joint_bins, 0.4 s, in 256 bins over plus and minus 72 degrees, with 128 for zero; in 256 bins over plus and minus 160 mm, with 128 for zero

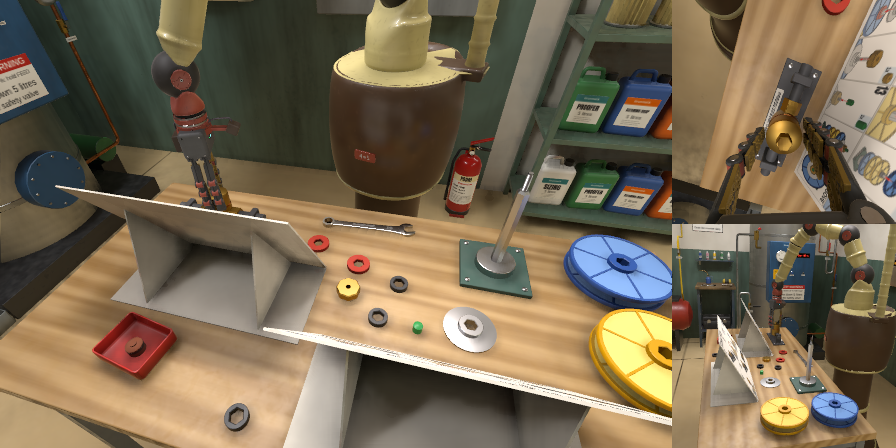R joints 28 27 40 88 1 25 24, 507 -247 104, 0 1 -100, 79 61 0, 62. Torso joints 379. Camera 929 341 580, -64 -39 -66, -50 87 -3

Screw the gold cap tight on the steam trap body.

128 128 128 128 128 128 47 120 128
